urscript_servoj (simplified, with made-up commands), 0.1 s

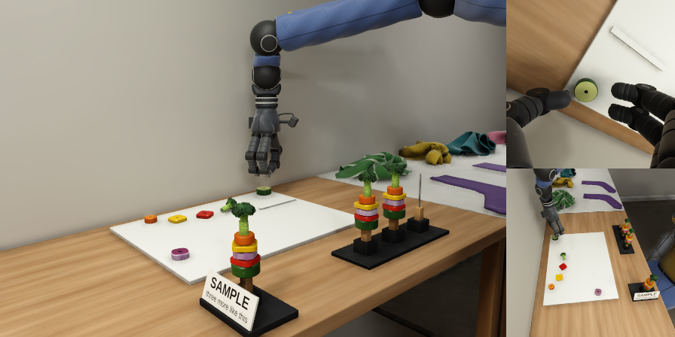R joints 110 39 -122 76 -73 22 27, 907 -394 69, -1 6 -100, -16 99 6, 48, tips 0 -36 159, 15 34 160, -15 34 160. Torso joints 627. Camera 291 642 349, 52 -82 -21, -85 -53 -4
servoj([1.9153, 0.6809, -2.1233, 1.3294, -1.2783, 0.3844, 0.4693])
rq_move(175)
set_thumb([0.000, -0.036, 0.159])
set_index([0.015, 0.034, 0.160])
set_middle([-0.015, 0.034, 0.160])
set_torso([0.627])

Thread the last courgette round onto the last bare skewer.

servoj([1.8949, 0.6555, -2.1360, 1.3008, -1.2690, 0.3559, 0.4551])
